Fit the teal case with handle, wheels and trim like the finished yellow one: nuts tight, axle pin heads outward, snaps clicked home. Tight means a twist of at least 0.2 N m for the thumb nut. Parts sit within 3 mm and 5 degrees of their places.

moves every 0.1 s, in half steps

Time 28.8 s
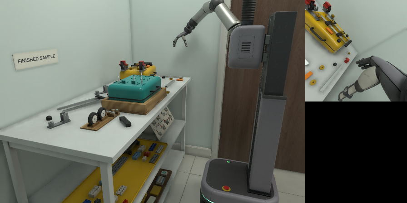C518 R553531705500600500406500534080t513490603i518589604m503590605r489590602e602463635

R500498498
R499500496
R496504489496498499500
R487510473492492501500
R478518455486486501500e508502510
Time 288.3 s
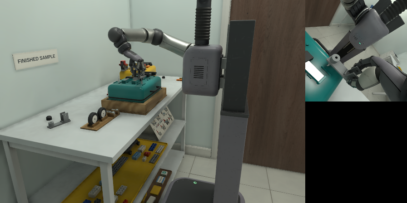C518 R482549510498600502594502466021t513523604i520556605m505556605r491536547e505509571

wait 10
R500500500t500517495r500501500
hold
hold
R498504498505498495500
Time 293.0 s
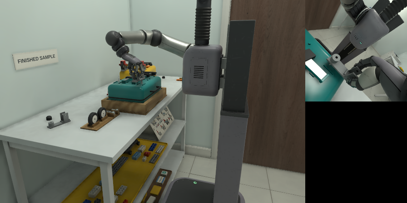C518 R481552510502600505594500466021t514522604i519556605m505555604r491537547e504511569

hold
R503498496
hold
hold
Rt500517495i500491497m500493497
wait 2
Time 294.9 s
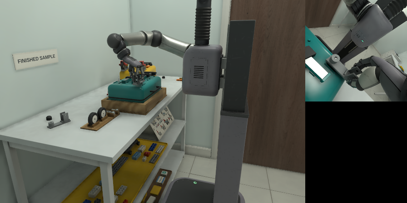C518 R481556510500600504594502465021t513522604i520556605m506556604r491537547e504512571

R500512498
R500508500
R500504500
R502502500
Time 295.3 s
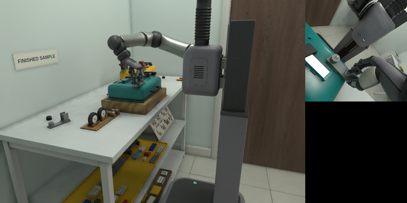C518 R481558510499600503594502466021t513522604i520556605m506556604r491537547e504512571

R504500499
R502500498
R500500498t502517495m499492497
R498502498502500498500
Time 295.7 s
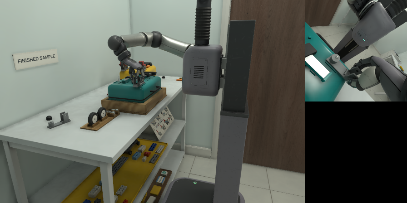C518 R481558510499600503594502465021t513522604i520556605m506556604r491537547e504513571

hold
R500504498504500499500
R500504498504500499500
hold
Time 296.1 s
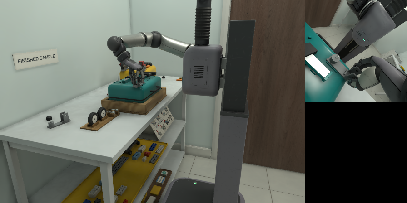C518 R481559510500600505594502466021t513522604i520556605m505556604r491537547e503513570

hold
hold
R502498498
hold
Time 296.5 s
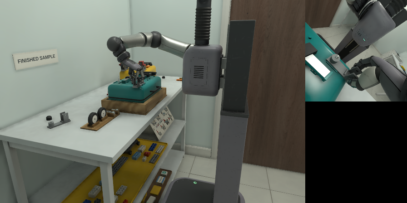C518 R481559510500600506594502466021t513522604i520556605m505556604r491537547e503513570

hold
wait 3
Rt501509498i499496499m500496499
Rt500501500i500499500m500499500
Rt500499500i500501500m500501500
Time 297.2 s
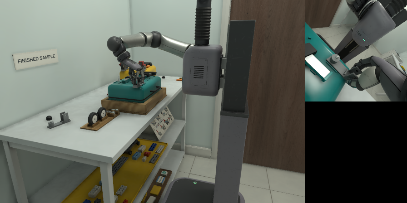C518 R481559510500600505594502466022t513521605i520556605m505556605r491537547e503513570

Rt500498500i500503500m500503500
Rt500497500i500504500m500504500
Rt500494500i500506500m500506500r500499502
Rr500499504
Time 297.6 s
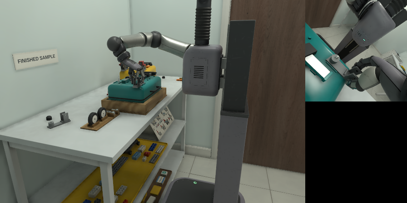C518 R481559510500600505594502466028t513519605i520560605m505560605r491537547e503513570

Ri500503500r500499504
Rm500502501r500499505
Ri500501501r500499504
R500492498m500501500r500499504
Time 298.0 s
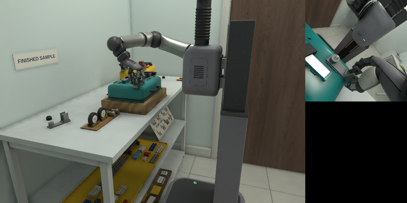C518 R481559510500600505594502466037t513514605i520564605m505565605r491535553e503513570

R500476498e500496498
R500460498t500496500i499504500m500504500e503490496
R500448498e503484494
R502446498
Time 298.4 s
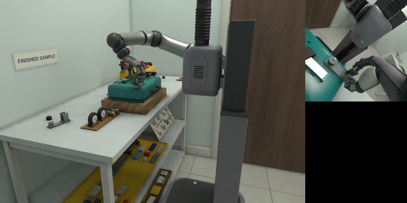C518 R481554510500600505594502466043t513511605i520567606m505567605r491534555e504511570

R502450498
R500460498
hold
hold
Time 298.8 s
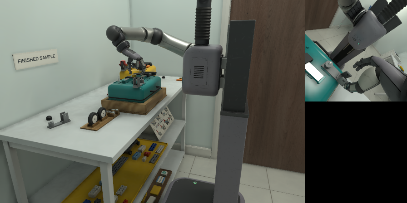C518 R481547510500600505594502466045t513510605i520568606m505568605r491534555e504508569

hold
hold
B500500501
B500506508
B499518522
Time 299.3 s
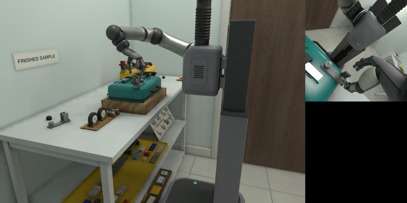C518 R481546509500600505594502466045t513510605i520568606m505568605r491534555e504508567

B498531538
B497542552
B496549562
R502498498 B495554567
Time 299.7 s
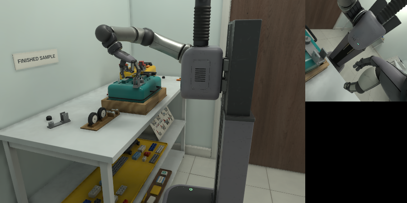C518 R476547484499600505598502478045t513510605i520568606m505568605r491534555e490508541

R504498501 B495555569
B496553567
B496548561
B497540550
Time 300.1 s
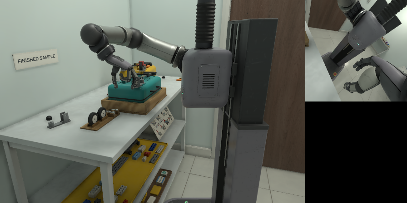C518 R477547438498600505600502500045t513510605i520568606m505568605r491534555e478508502

B498529537
B499516522
hold
hold
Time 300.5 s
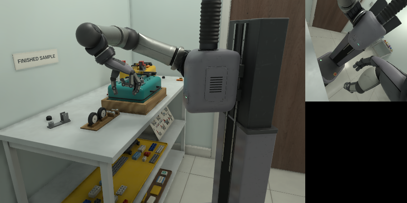C518 R479547424498600505600502508045t513510605i520568606m505568605r491534555e476508488

hold
hold
hold
hold
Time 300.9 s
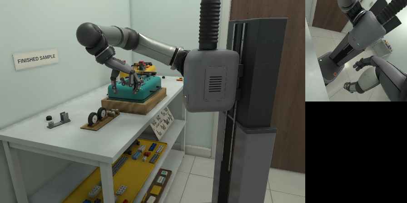C518 R479547425498600505600502508045t513510605i520568606m505568605r491534555e476508488

hold
R490504508500516500500
R477508516500536500500
R456516531500562500500
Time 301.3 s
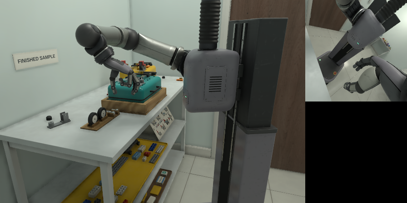C518 R478547426498600505600502500045t513510605i520568606m505568605r491534555e476508490

R442522540498582500500
R433526547498596500500
R430526550498602500500e520514601
R430526550498604502500e525514598
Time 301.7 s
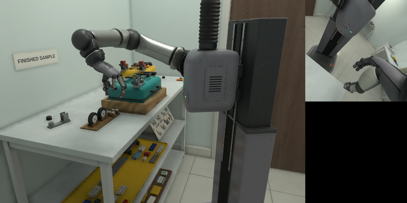C518 R467551433501600505587501452045t513510605i520568606m505568605r491534555e478510505

R428526550500604502500
R428528550500604502500
R428528550500604502500
R428528550498604502500
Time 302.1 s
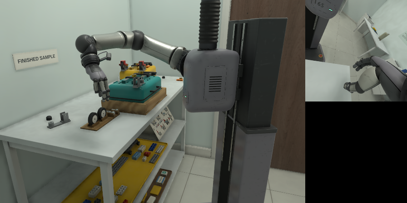C518 R455556441502600503544502410045t513510605i520568606m505568605r491534555e483511520

R428526550498604502500
R428526550498604502500e539496552
R428526548500604502500
R430526548500604502500
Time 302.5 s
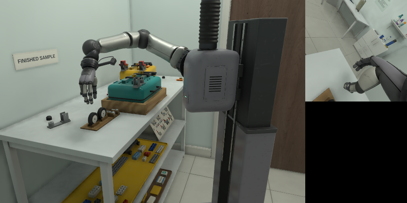C518 R444560449503600501493501400045t513510605i520568606m505568605r491534555e490510529

R430526548500604502500
R428526548500604502500
R428526550502604502500e515440472
R428526548502604502500e505432448
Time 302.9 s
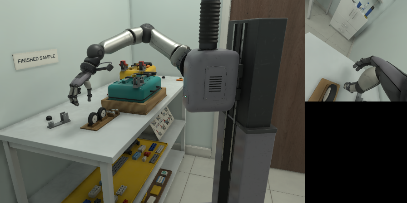C518 R431566458502600499432501426045t513510605i520568606m505568605r491534555e494502528

R428526548502606502500e497432428
R428526550502606502500e488438410
R428526550502606502500e479454403
R426524550503606505500e469474401
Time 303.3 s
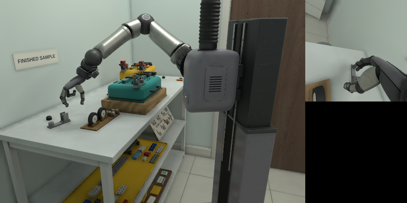C518 R419571467502600499403502477045t513510605i520568606m505568605r491534555e492493516

R426524550503606505500e460496405
R431524546504600503500
R438522540502592502500
R452518530502574500500
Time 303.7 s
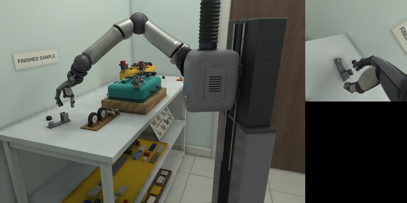C518 R407575475500600499406500534045t513510605i520568606m505568605r491534555e486493502

R465514522502554500500
R482508511502532500500
hold
hold
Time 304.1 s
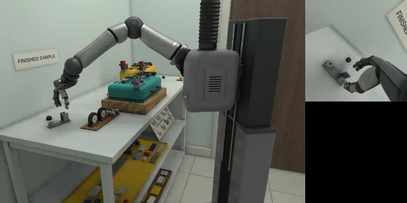C518 R402577478500600500417500556045t513510605i520568606m505568605r491534555e482497496

R500498498
hold
hold
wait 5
R501518504500502500500
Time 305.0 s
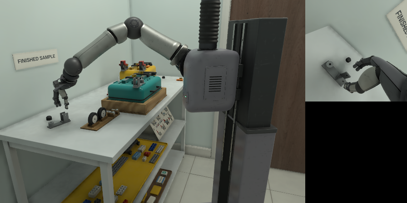C518 R402577478500600500417500556045t513510605i520568606m505568605r491534555e482497495

R501538506
R499554508500502502500e484528497
R499558506t500505500i500496500m500496500e482530497
R500554502t500506500i500495500m500495500
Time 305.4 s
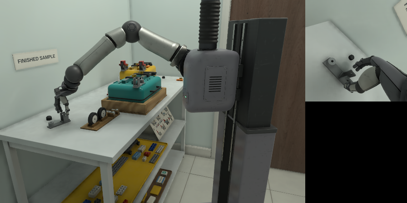C518 R401586479499600500418500557041t513512605i519566606m505566605r491534555e480501495

R502546500i500495500m500495500
R502530498t500505500i500494500m500495500
Rt500504500i500494500m500495500
Rt500504500i500494500m500495500
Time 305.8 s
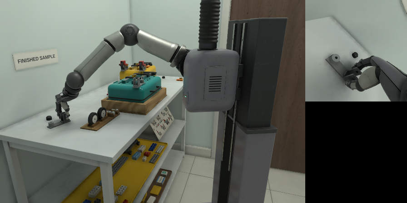C518 R402591479499600500418500557029t513518605i519559606m505560605r491534555e478504494

Rt500504500i500493500m500495500
Rt500505500i500493500m500495500
Rt499500500i500498500m500495500
Rt500502500i500497499m500499500
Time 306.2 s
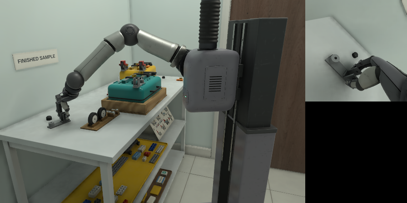C518 R402591479499600500418499557024t513519605i520555606m505555606r491534555e478504494

Rt501509498i500494498m500497498r500500499
Rt502517495i499491497m500495497r500500497
Rt502522494i498489497m500492497
Rt502520494r500500498
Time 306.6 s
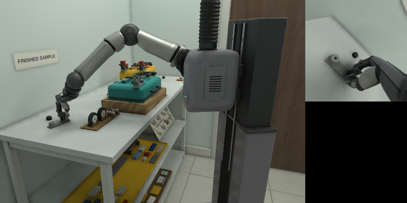C518 R402591479499600500418500557021t513521605i520554606m506555605r491534553e478504494

Rr500500498
Ri499488496m499492497r500500498
Rr500500498
hold
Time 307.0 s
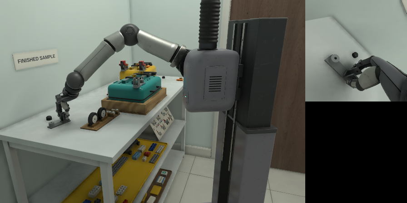C518 R402591479499600500418500557021t513521605i520554606m505555605r491534550e478504494

Rr500501498
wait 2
R502482500r500501498
R504468503500494500500
R513454508500478500500
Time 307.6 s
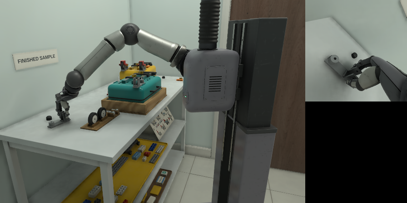C518 R402589479499600500417500556021t513521605i521554606m505555605r491536547e478503494

R523448516500460500500
R535448529500434500500e549454588
R546450537500414500500e562464619
R552452540500402500500e568486638
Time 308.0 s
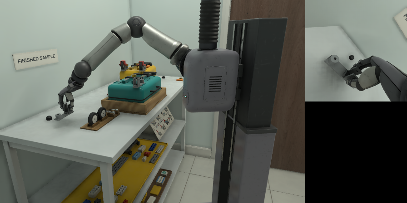C518 R406581484500600500404500528021t513521605i521554606m505555605r491536547e486496506

R552454538500400500500e573516649
R550456538500402500500e572554653
R548456537500402500500
R550456539500402500500
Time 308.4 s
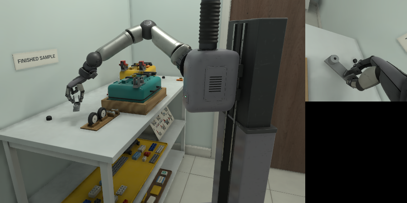C518 R414574490500600500404500472021t513521605i521554606m505555605r491536547e497501531

R553454542500396500500
R555452544498392500500
R555452544498390500500
R555450544498388500500
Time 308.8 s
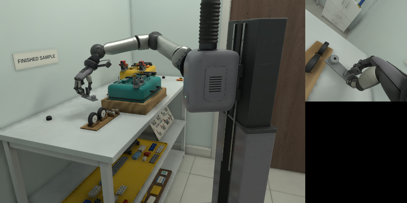C518 R423566498501600500435501424021t513521605i521554606m505555605r491536547e504514544

R555450543498388500500
R555450543500388500500
R555452543500390500500
R555452543500390500500
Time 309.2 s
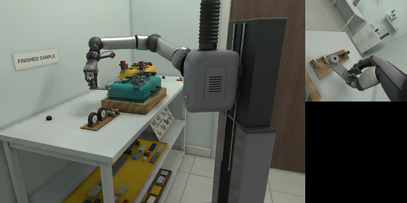C518 R432558505500600500493500400021t513521605i521554606m505555605r491536547e503516543

R557452543500390498500
R557452543502390498500t503519494e470490474
R555452543502390498500
R552460540502394498500e483468472
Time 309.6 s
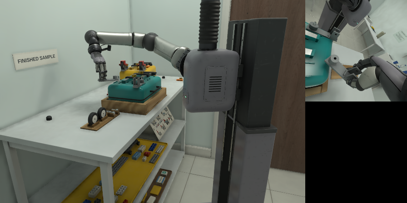C518 R441551513499600500552500415021t513521605i521554606m505555605r491536547e499514540

R549472535503404496500e494436464
R543484532504416499500e505420462
R536498527504434499500e509436471
R526510523502452498500e509466485
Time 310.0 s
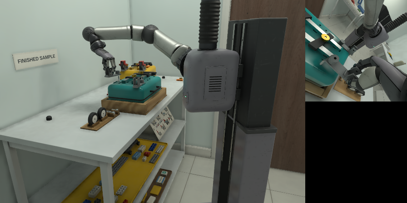C518 R448548518499600501587501451021t513521604i521554606m505555605r491536547e499504534

R516512513500472498500
hold
hold
R502498498502498500500
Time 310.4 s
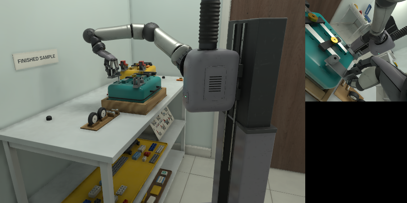C518 R450549520500600501592500462021t513521604i521554606m505555605r491536547e500502534

hold
hold
hold
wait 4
R502502498502500498500
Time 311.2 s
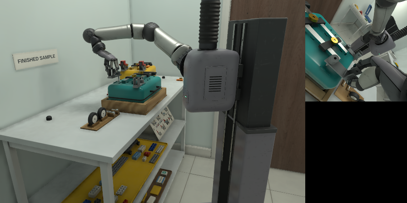C518 R450549520500600501593501462021t513521604i521554606m505555605r491536547e500502534

R502504500505500497500
R502504500
R502502500
R502500498502500500500
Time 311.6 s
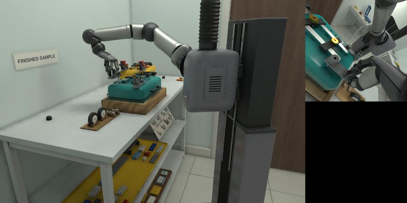C518 R450550521502600503593500462021t513521604i521554606m505555605r491536547e499502533

R502502498
R502504498
R502506498
R500506498
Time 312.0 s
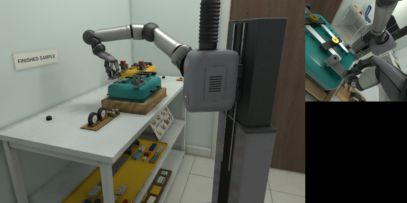C518 R450551521501600504593500462021t513521604i521554606m505555605r491536547e499502534

R500506498
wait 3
R502498498
hold
hold
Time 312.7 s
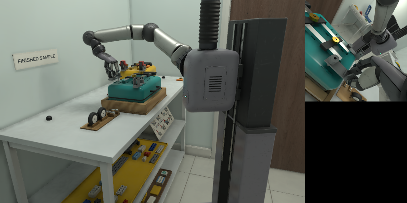C518 R450552521501600504593500463021t513521604i521554606m505555605r491536547e499503534

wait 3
R502502498
R502508498498500500500t503520494i497487496
R502514498498500502500
R502518500496500501500
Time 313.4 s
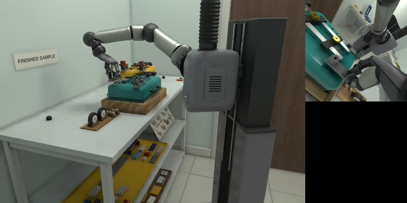C518 R450554521501600503593500463021t513521605i519554606m505555605r491536547e499503534

R502518500496500501500
R502518500496500501500
R502514498
R500510498498500502500
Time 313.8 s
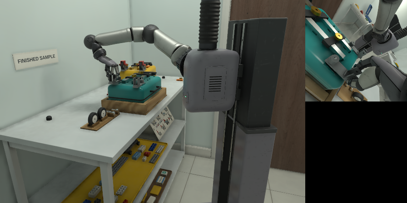C518 R450557521501600501593500463021t513521605i519554606m505555605r491536547e499504535

R500506498
R500504498
R502502498
R505500497
